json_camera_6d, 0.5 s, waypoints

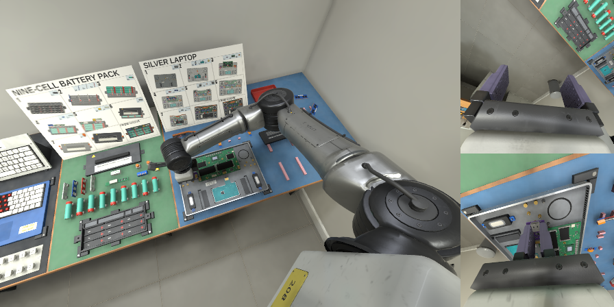R -159 84 668, 0 47 88, -23 -86 46, 12. L -531 245 186, 0 47 88, 67 -66 35, 94. Base. Head -48 62. Camera 696, 0 -47 -88
{"right": {"position": [-0.159, 0.084, 0.668], "rotation": [-0.973, 0.203, -0.111, -0.232, -0.857, 0.459], "gripper": 0.012}, "left": {"position": [-0.531, 0.245, 0.186], "rotation": [-0.743, -0.590, 0.315, 0.669, -0.656, 0.350], "gripper": 0.094}, "base": [0.000, 0.000, 0.000], "head": [-0.838, 1.081]}

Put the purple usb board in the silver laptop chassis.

{"right": {"position": [-0.178, 0.102, 0.683], "rotation": [-0.951, 0.272, -0.150, -0.311, -0.838, 0.449], "gripper": 0.008}, "left": {"position": [-0.530, 0.245, 0.186], "rotation": [-0.743, -0.590, 0.315, 0.669, -0.657, 0.348], "gripper": 0.094}, "base": [0.000, 0.000, 0.000], "head": [-0.837, 1.081]}
